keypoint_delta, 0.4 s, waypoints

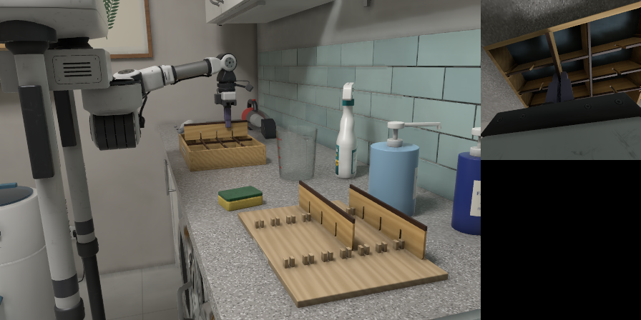R -54 224 1456, -1 100 0, 24 0 -97, 3. Base. Camera 1248, -1 24 97, 100 3 0

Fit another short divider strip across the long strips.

R499543500501499495499499504 B500500500
